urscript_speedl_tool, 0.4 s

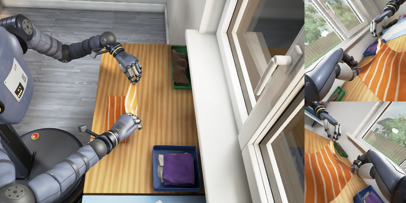R -31 947 584, 36 81 46, 50 -59 64, 0, tips 18 49 123, 21 61 125, 4 49 125, -12 52 120, -28 52 109. L -34 947 806, 39 81 -44, -54 59 60, 0, tips 15 -40 124, 21 -52 125, 4 -52 124, -12 -47 121, -27 -49 109. Base. Camera 1846, 4 80 59, 100 -5 0

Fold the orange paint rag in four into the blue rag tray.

speedl(in_tool([0.010, -0.050, 0.054, 0.02, -0.05, 0.05]), a=5) # right
rq_move(255) # right
set_thumb([0.000, 0.000, 0.000]) # right
set_index([0.000, 0.000, 0.000]) # right
set_middle([0.000, 0.000, 0.000]) # right
set_ring([0.000, 0.000, 0.000]) # right
set_little([0.000, 0.000, 0.000]) # right
speedl(in_tool([0.010, 0.051, 0.053, -0.02, -0.05, -0.04]), a=5) # left
rq_move(255) # left
set_thumb([0.000, 0.000, 0.000]) # left
set_index([0.000, 0.000, 0.000]) # left
set_middle([0.000, 0.000, 0.000]) # left
set_ring([0.000, 0.000, 0.000]) # left
set_little([0.000, 0.000, 0.000]) # left
set_base([0.000, 0.000, 0.000])
